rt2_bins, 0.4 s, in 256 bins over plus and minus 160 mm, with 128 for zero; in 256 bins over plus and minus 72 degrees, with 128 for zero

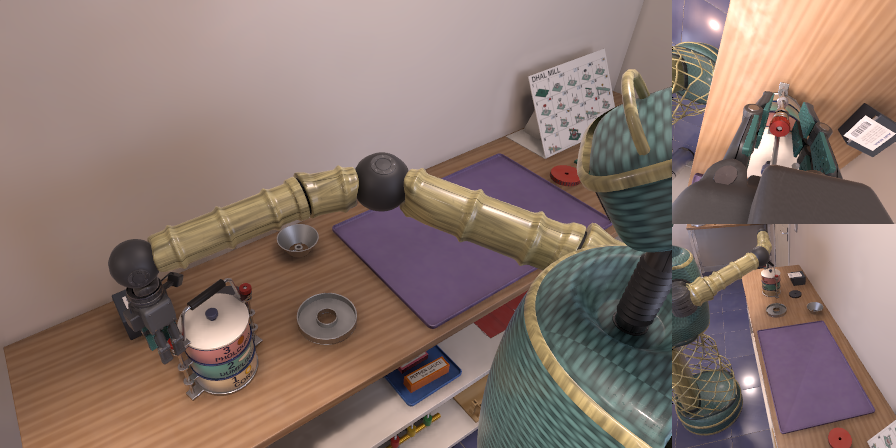R 704 425 208, 0 0 -100, 100 7 0, 37. Base. Camera -46 583 1087, 59 -49 -65, -65 -76 -3

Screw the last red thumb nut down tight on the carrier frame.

0 119 122 129 128 128 211 255 128 128 128
